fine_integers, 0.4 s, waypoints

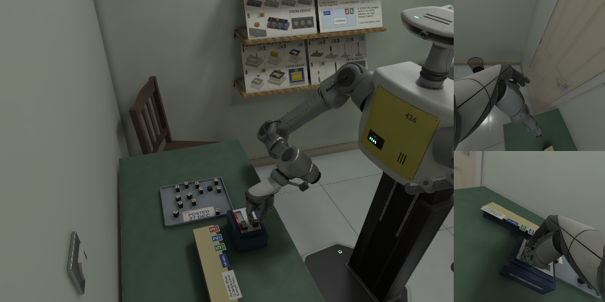R 519 -78 110, 18 16 -97, 98 -13 16, 4, tips 16 37 134, 17 65 135, 7 49 67, -11 46 60. L 501 379 583, 68 -32 -66, -19 -94 27, 104, tips 9 10 133, 25 -112 135, 6 -113 135, -11 -113 131. Base. Camera 888 542 939, -31 -73 -61, -92 39 0
51918,-7780,11028,-23303,-20673,-3796,384,1628,3659,13379,1689,6459,13494,733,4865,6738,-1077,4619,6021,50121,37929,58306,25957,-1007,10826,10370,877,989,13310,2492,-11246,13485,646,-11254,13532,-1140,-11327,13128,0,0,0

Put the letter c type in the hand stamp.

51641,-7710,10746,-23287,-20666,-3793,0,1707,4911,12987,1882,5285,13090,729,4866,6729,-1072,4540,6081,50107,37842,58338,25969,-1016,10835,10370,877,986,13311,2493,-11248,13484,646,-11251,13532,-1141,-11326,13128,-10,64,3
